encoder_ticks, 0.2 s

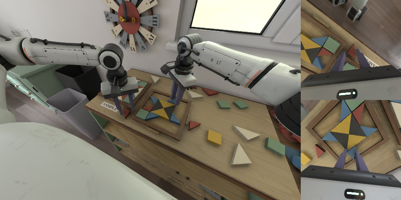R joints 94 -10 -90 51 -87 92 -74, 515 84 53, 0 0 -100, 71 71 0, 33. L joints 113 66 -112 127 96 -84 104, 358 274 39, 0 0 -100, -71 71 0, 44. Torso joints 295. Base. Head 27 46. Camera 142 36 425, 62 31 -72, 45 -89 0
3115,1934,1027,2626,1059,3095,1205,33,3333,2802,772,3490,3145,1095,3226,44,295,0,0,2048,2354,2575

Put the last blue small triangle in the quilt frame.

3111,1935,1025,2627,1057,3091,1206,48,3330,2802,771,3491,3141,1097,3228,28,295,0,0,2048,2355,2574
